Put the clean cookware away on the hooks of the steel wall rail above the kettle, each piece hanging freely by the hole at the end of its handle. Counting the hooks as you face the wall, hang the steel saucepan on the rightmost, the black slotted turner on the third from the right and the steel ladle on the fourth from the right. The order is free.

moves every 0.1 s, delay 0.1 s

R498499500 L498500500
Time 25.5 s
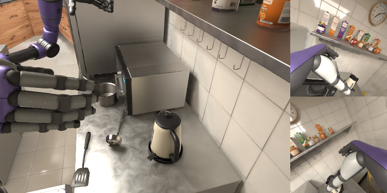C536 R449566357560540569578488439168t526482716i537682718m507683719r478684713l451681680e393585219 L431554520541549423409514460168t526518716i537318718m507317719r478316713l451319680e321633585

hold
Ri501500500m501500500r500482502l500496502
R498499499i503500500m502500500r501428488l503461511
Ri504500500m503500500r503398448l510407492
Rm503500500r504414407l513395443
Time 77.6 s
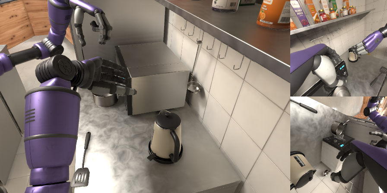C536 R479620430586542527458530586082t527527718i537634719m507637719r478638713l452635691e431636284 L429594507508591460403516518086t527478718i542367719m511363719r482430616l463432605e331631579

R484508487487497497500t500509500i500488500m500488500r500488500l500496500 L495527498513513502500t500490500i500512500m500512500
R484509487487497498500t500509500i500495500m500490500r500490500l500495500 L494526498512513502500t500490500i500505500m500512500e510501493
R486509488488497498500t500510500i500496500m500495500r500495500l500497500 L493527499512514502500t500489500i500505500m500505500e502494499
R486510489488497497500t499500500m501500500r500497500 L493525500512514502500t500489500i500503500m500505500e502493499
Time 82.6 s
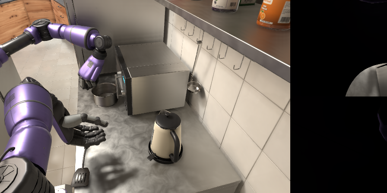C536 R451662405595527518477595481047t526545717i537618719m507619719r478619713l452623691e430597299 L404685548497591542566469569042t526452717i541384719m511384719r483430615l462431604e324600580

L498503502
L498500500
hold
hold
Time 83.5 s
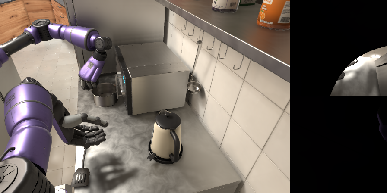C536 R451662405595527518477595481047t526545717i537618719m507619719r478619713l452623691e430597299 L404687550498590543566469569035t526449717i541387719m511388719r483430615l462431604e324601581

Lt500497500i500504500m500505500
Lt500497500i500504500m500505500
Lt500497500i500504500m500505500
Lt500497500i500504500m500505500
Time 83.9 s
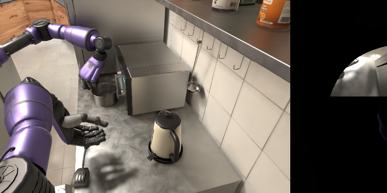C536 R451662405595527518477595481047t526545717i537618719m507619719r478619713l452623691e430597299 L404687550498590543566469569025t526445717i541392719m511395719r483430615l462431604e324601581

Lt500496500i500504500m500505500
Li500504500m500505500
Lt500496500i500504500m500505500
Lt500501500i500499500m500505500
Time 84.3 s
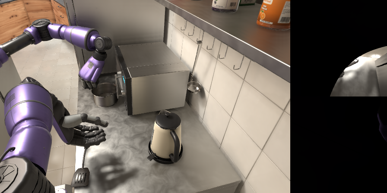C536 R451662405595527518477595481047t526545717i537618719m507619719r478619713l452623691e430597299 L404687550498590542566469569016t527441717i541397719m511402719r483430615l462431604e324601581

Li500499500m500505500
Lt500495499i499503499m500502499
Lt501485496i499509498m500505496r500499496l501500496
Lt502476493i498512496m499509494r500500495
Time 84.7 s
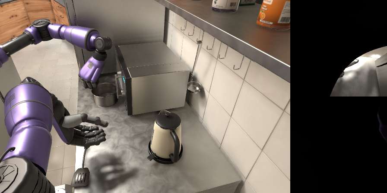C536 R451662405595527518477595481047t526545717i537618719m507619719r478619713l452623691e430597299 L404688550498590542566469569014t526442717i541396719m511406720r483430615l462431604e324601581

Lt502476492i498513496m499510494r500500495l502499495
Li498514495m499509496r500500495l501499496
Lr500499495l501499496
Lt501484495i498513496m500504499r500499495l501499496
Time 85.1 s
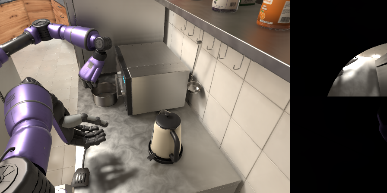C536 R451662405595527518477595481047t526545717i537618719m507619719r478619713l452623691e430597299 L404687549498591542566469569000t527432715i541400719m510412715r483429609l463430598e323601581

Lt501490497i498510497m500500501r500499495l500499496
Lt500492498i498508498m500499501r500499495l500499496
L498499498501499501500t501488496i498510496m500502498r500499495l500499496
L493501491501493501500t501485495i498512496m500504498r499499496l500499496
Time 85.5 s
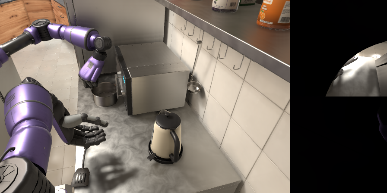C536 R451662405595527518477595481047t526545717i537618719m507619719r478619713l452623691e430597299 L404688550498591542566469569000t527432715i541401719m510413716r483429604l463429594e323601581

L488502484501486500500t501484495m500504498r499498497l500499497
L486502482501484500500t501483495i497512496m500504499l500498498
L486501481500483501500i497513495m500505498r500497499
L487500481500483501500t502483494i497514495r500497499e505503498
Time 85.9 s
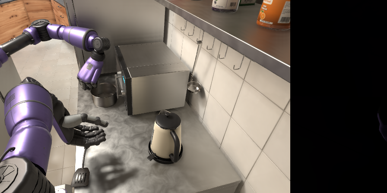C536 R451662405595527518477595481047t526545717i537618719m507619719r478619713l452623691e430597299 L400688544492591541553469579000t527431715i541402719m511414716r482427598l461427589e321602583

L487500481500483501500t502483494i498515495e505502498
L486499480500483501500e503502499
L486499480500483501500e503502499
L487500480500483502500
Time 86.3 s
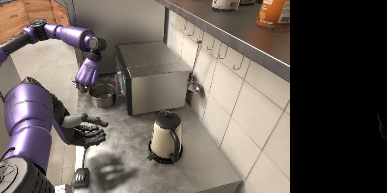C536 R451662405595527518477595481047t526545717i537618719m507619719r478619713l452623691e430597299 L394689535482591538531469590000t526431716i542402719m511414716r483425597l461426589e316602585

L487500479500483502500
L487499478500483501500
L488499478499483501500
L489499477499483502500
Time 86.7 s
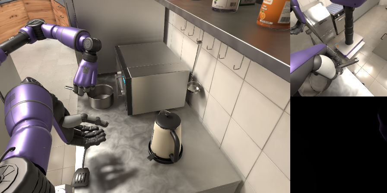C536 R451662405595527518477595481047t526545717i537618719m507619719r478619713l452623691e430597299 L389689526473591533507468595000t526430715i542403719m511414716r483425597l461426589e310602588

L491499477499483502500e503501499
L493499476499483501500e502499499
L494498475499483501500t503481494m499506498e503500499
L496499475499483501500i497512496e504501499
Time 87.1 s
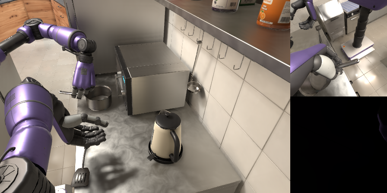C536 R451662405595527518477595481047t526545717i537618719m507619719r478619713l452623691e430597299 L385689515465590524483468593000t526430715i542404719m511414716r483425598l461426589e306602589

L498499476499483500500e504502499
L500498476498483500500t502481493i497512496m499507497e506502498
L501497476498483499500t502481493e506498497
L503498476499483499500
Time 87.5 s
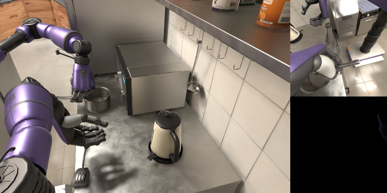C536 R451662405595527518477595481047t526545717i537618719m507619719r478619713l452623691e430597299 L384689504459590514459468586000t526429716i541406718m510414717r483425598l461426589e304601590

L504499476499483499500
L507498477499484499500
L508498478498484499500
L510498478499483499500
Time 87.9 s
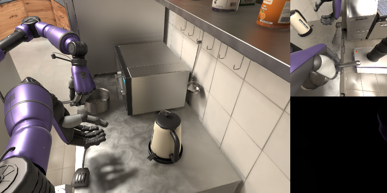C536 R451662405595527518477595481047t526545717i537618719m507619719r478619713l452623691e430597299 L386689494457590505441467574000t526429715i541408718m510414717r483425598l461426589e304599589

L510498480499484498500e512495494
L506498487499491498500
L501498495499497498500
hold
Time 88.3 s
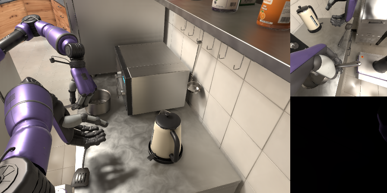C536 R451662405595527518477595481047t526545717i537618719m507619719r478619713l452623691e430597299 L391689485457590494426468559000t526428715i540409718m510414717r483425598l461426589e305596588

hold
L499500499t502486495i499506497m500505497
L499501499t501495498i500502499m500502499
L499501500499502499500t500501500i500499500m500499500l500500501
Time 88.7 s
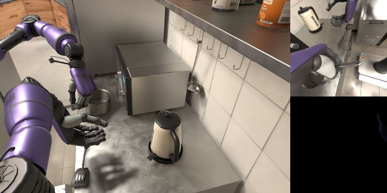C536 R451662405595527518477595481047t526545717i537618719m507619719r478619713l452623691e430597299 L391689484458591494425469558000t526428715i540409717m510414717r483425598l461426589e304597589

L499499500498503497500t500502500i500498500m500498500l500500501
L499498499498505496500t499503500i500496500m500497500l501500500
L498496499497507495500t499504500i500496500m500496500l501500499
L499496499496508494500t500514501i500489501m500481502r500504505l501503506
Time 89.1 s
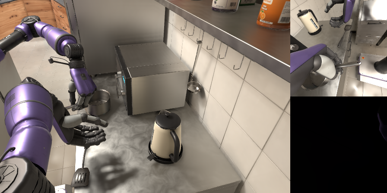C536 R451662405595527518477595481047t526545717i537618719m507619719r478619713l452623691e430597299 L391690484460592494426472561000t527431716i541406718m510413717r483425598l461426589e303598589

L499495499495509493500t500523502i501480501m500477502r500502506l502505509
L498495499495510493500t500521501i500483500m500480502r500503512l501502506
L498495499496509493500t500507501i500491501r500501507l502504506
L498495498496508494500t500497500i500500501m501497500l501502505e502507501
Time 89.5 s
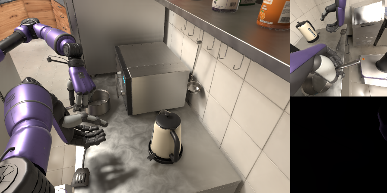C536 R451662405595527518477595481047t526545717i537618719m507619719r478619713l452623691e430597299 L392688484469595493433483572033t526450717i542389719m510392719r483427604l462430596e299603592

L499494499496507496500r500500504l501502505
L499496500497504498500i500502500
L499498500r500500504l501499503
Lr500501503
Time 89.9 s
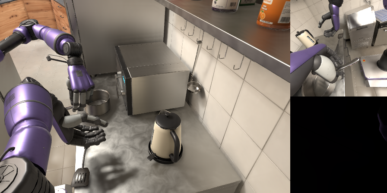C536 R451662405595527518477595481047t526545717i537618719m507619719r478619713l452623691e430597299 L392686483477597492441493581039t526451718i542385720m511386719r483429611l463433602e296605593

hold
hold
L495498500500500495500t500495500i500506500m500504500r500500501
L493496501499500490500
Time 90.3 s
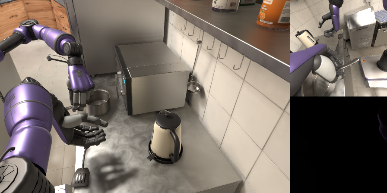C536 R451662405595527518477595481047t526545717i537618719m507619719r478619713l452623691e430597299 L392686483476597491441493581038t526450718i541386720m511386719r483430615l463432604e296605593

L494496501499500492500i500506500m500504500
L497498501499500497500t500496500i500506500m500504500
Lt500496500i500506500m500504500
Lt500496500i500501499m500504500
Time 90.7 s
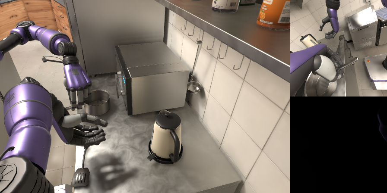C536 R450662405595527518477595481047t526545717i537618719m507619719r478619713l452623691e430597299 L391685484487599490441500581027t526445718i542393720m511391719r483430616l463432604e289607595

Lt500496500m500504500
Lt500496500m500504500
Lt500496500m499500500
Lt500497499i500501500m500502499
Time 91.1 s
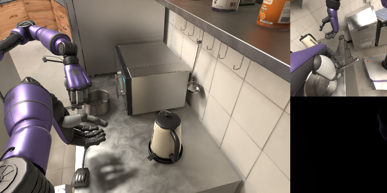C536 R451662405595527518477595481047t526545717i537618719m507619719r478619713l452623691e430597299 L391686484486598490441500581019t527440718i542394719m511396719r483430616l463432604e289607595

Lt501488496i499505498m499506497r499500496l500499497
Lt502479493i498510497m500511495r500500495l501500495
Lt502477492i498510497m499513495r500500495l501499495
Lr500500495l501499496
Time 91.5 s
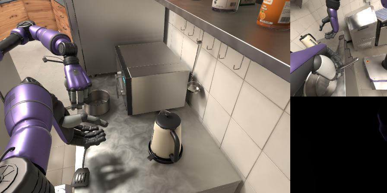C536 R451662405595527518477595481047t526545717i537618719m507619719r478619713l452623691e430597299 L391686484486598490441500581015t527437717i541396718m511396719r483430611l463431600e289607595

L499498498500499500500r500499495l501499496
L501498492500494500500r500499495l501499496
L503499484500488500500r500499495l500499496
L505499481501486499500r499499495l500499496e515488495
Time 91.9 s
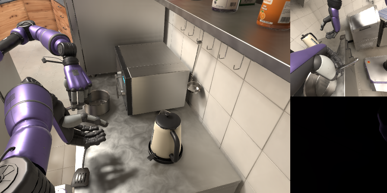C536 R451662405595527518477595481047t526545717i537618719m507619719r478619713l452623691e430597299 L392686482486598489436500577015t526437717i541396718m511396719r483429605l463430595e289607595

L506498481501486499500
L507498482500486499500r499499496l500499496
L509499483500486499500
L511498484500486499500t500477492r500498497l500498498
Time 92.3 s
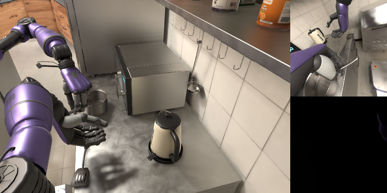C536 R451662405595527518477595481047t526545717i537618719m507619719r478619713l452623691e430597299 L396686474488598486421499561014t528438717i541396718m511398719r483428600l462428590e293602593

L512498485500486498500
L513499487500486498500r499497499
L513498489500486499500e526489489
L514498491500486499500
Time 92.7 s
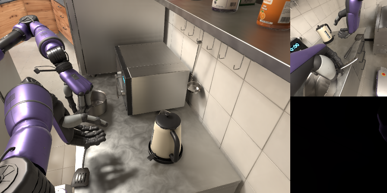C536 R451662405595527518477595481047t526545717i537618719m507619719r478619713l452623691e430597299 L402686468492598484409499542014t527438717i541396718m511398719r482426598l462427589e300597591

L515499491501487499500
L516498493501487499500
L517498495500486499500
L517499497500486499500
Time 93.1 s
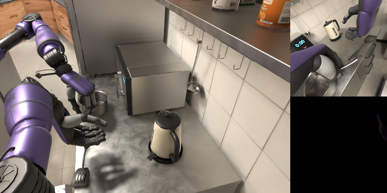C536 R451662405595527518477595481047t526545717i537618719m507619719r478619713l452623691e430597299 L408686465495598483403499524015t527438717i541396718m511397719r482426598l461426589e308593586

L516499499501486499500e527494486
L516498501501486499500
L517498502501486499500
L517499505501486500500
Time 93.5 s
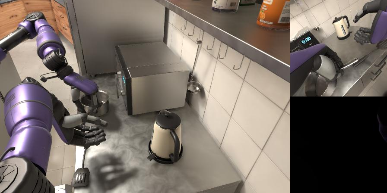C536 R451662405595527518477595481047t526545717i537618719m507619719r478619713l452623691e430597299 L416686465499598482400500502015t526437717i541396718m511396719r482426598l461426589e317590582

L516499506501486500500
L515498507501486500500
L514498509501486499500e520496487
L513499511501486499500
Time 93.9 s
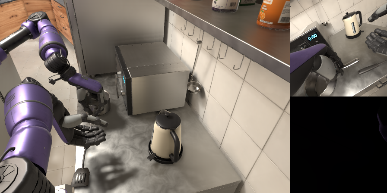C536 R451662405595527518477595481047t526545717i537618719m507619719r478619713l452623691e430597299 L424686468503598482402499481015t525437717i541397718m511396719r482426598l461426589e324589577

L512499512501487500500
L510499511501488500500
L508498510501490500500
L503498506501494500500
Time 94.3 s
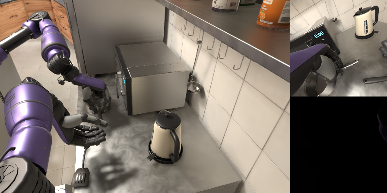C536 R451662405595527518477595481047t526545717i537618719m507619719r478619713l452623691e430597299 L431686473507598484408500460015t525437717i541397718m511395719r482426598l461426589e329587574

hold
Lt503478493m499514494r500499499
hold
Lt503484495i499506498m500511495
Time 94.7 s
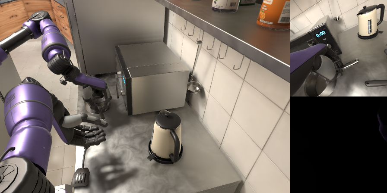C536 R451662405595527518477595481047t526545717i537618719m507619719r478619713l452623691e430597299 L432686474508598484410500457015t525437717i541397718m511395719r482425598l461426589e330587573

L499499499t501494499i500502500m500504499l501500500
Lt500501500i500499500m500499500r500501500l500500501
Lt500502500i500498500m500498500l500500501
Lt500503500i500497500m500497500l500500501
Lt500503500i500496500m500496500l501500500
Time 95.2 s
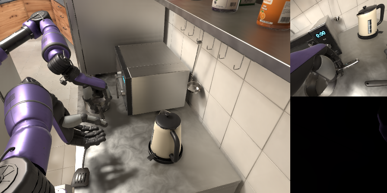C536 R451662405595527518477595481047t526545717i537618719m507619719r478619713l452623691e430597299 L432686474508599485410500457019t525440717i541395718m511393720r482426599l461426590e330587573

Lt501513500i500488501m500489500r500502507l502503504
Li500490500r500502506l501502505
Li500493501r500502512l501503509
Ll500501504
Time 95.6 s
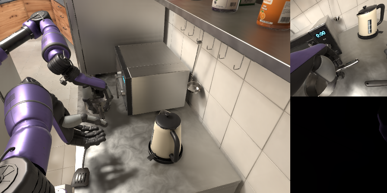C536 R451662405595527518477595481047t526545717i537618719m507619719r478619713l452623691e430597299 L432686474508599485410500457040t526450717i541385719m511384720r483428604l462429593e330587573

Lr500501508l500500503
Ll501500503
L498495500t501501501r500500503l501500503
L497477501r500500502l501500503e498491498
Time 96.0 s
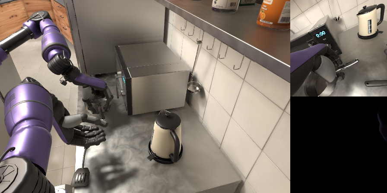C536 R451662405595527518477595481047t526545717i537618719m507619719r478619713l452623691e430597299 L432686474507599485410500457044t526453717i541383720m511382720r483429614l462430600e330587573

L496459503i500499500l500501502e491483500
L490451510500502500500l501501502e482486505
R496499502e500501502 L485454518500503501500l501501502e474492512
R488501516500501500500e497487520 L481460525500504501500l501501502e468499517
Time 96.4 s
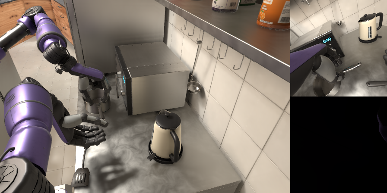C536 R451662405595527518477595481047t526545717i537618719m507619719r478619713l452623691e430597299 L429669477508598484409501458046t526454718i541382720m511382720r483429616l462431603e323580575

R480502530500502500500e495484540 L477465528500505501500e465504519
R475502536499503500500e496495548 L471470531500506500500e460509521
R475503536500503501500e497505547 L468475532500506500500e457515522
R476504534500502501500e496508543 L464483532500507501500e455522522
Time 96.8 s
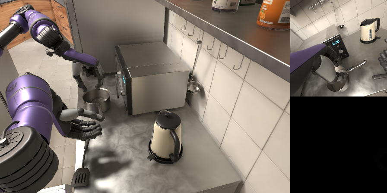C536 R443663417595526514477595481047t526545717i537618719m507619719r478619713l452623691e428590314 L419655490507598484406501466046t526454718i541382720m511382720r483429616l463432604e304580584

R477504535500501500500e491497541 L462490532500507501500e454525520
R476503535501501500500e486487540 L460493532500507500500e454528517
R475502535501501500500e487493539 L459493532500507500500e453529514
R476503534501501501500e492513536 L459493532500507501500
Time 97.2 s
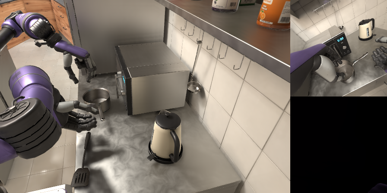C536 R433665432596526510476595482047t526545717i537618719m507619719r478619713l452623691e422587336 L403650503507598483403503476046t526454718i541382720m511382720r483429616l463432604e279592594

R477504534501501501500e494522534 L460494532500508502500
R478505534501501500500e491519534 L460495532501508502500
R478506534 L460494533501507501500
R480512532501500499500 L459493532500507501500
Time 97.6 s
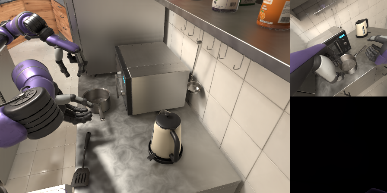C536 R424667447596527506474595483047t526545717i537618719m507619719r478619713l452623691e416590355 L386648517507598483401505488046t526454718i541382720m511382720r483429616l463432604e253608597

R485518528 L462494529500507502500
R491522520 L476497519
R496521512e503529507 L492499506500502503500
R499517507e509536499
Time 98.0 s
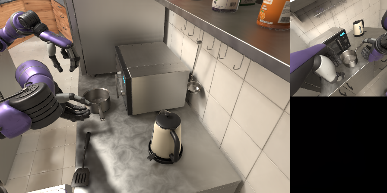C536 R418675459596526504475595483047t526545717i537618719m507619719r478619713l452623691e410596369 L373646528507598482400506495046t526454718i541382720m511382720r483429616l463432604e235623596

R500515504e508529497 L500499499
R499513504501499500500
R497510504
R498505502
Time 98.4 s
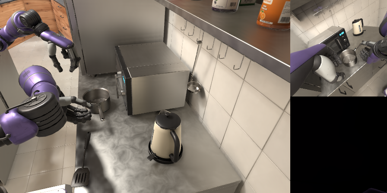C536 R418682461596526505475595484047t526545717i537618719m507619719r478619713l452623691e411606372 L373646528504598482400504496046t526454718i541382720m511382720r483429616l463432604e236622596

hold
hold
hold
R508502500
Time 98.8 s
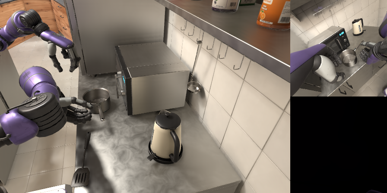C536 R418683462596526506475595484047t526545717i537618719m507619719r478619713l452623691e410607372 L373646527504598483400503496046t526454718i541382720m511382720r483429616l463432604e237622596

R517504501500499501500e510517488 Le510492502
R521505501e512527487
R518505500e510521488
R515504500e507513491
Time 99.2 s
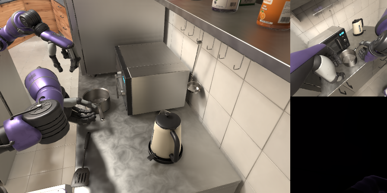C536 R425685462596528506473595484047t526545717i537618719m507619719r478619713l452623691e413612369 L374646527504598483400503496046t526454718i541382720m511382720r483429616l463432604e236622596

R512503501e505507493
R511503501
R511501500
R509502499
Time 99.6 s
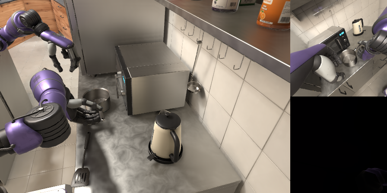C536 R431686463596527506474595484047t526545717i537618719m507619719r478619713l452623691e415614367 L374646527504598483400504496046t526454718i541382720m511382720r483429616l463432604e236622596

R509502500
R505501500
R501500500
hold
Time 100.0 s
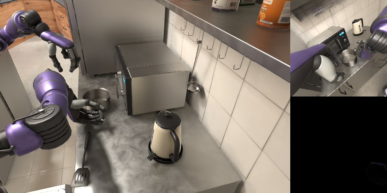C536 R435688463596527506474595483047t526545717i537618719m507619719r478619713l452623691e416614366 L374646527504598483400503496046t526454718i541382720m511382720r483429616l463432604e237622596

hold
Rt500504500i500498500m500496500r500496500l500496500
Ri500497500r500495500l500495500
Rt500504500m500496500l500495500
Rt500504500i500497500m500496500r500495500l500495500
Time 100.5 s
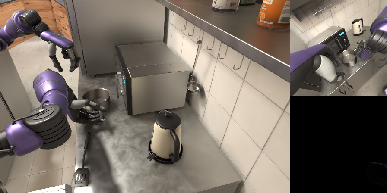C536 R435688463596527507474595484042t527548717i537617719m507616719r478616713l452620691e416614365 L373646527504598483400503496046t526454718i541382720m511382720r483429616l463432604e237622596

Ri500497500m500496500r500495500l500494500
Rt500503500i500497500m500496500r500495500l500494500
Rt499503500i500497500m500496500r500495500l500494500
Rt499503500i500497500m500496500r500495500l500494500
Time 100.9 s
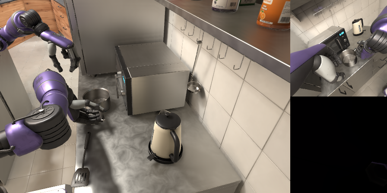C536 R435688463596527507474595484034t527552717i537614719m507612719r478611713l452614691e416614365 L373646527504598483400503496046t526454718i541382720m511382720r483429616l463432604e237622596

Rt500504500i500497500m500496500r500495500l500494500
Rt500504500i500497500m500496500r500495500l500494500
Rt500504500i500497500m500496500r500495500l500494500
Rt500504500i500497500m500495500r500495500l500494500
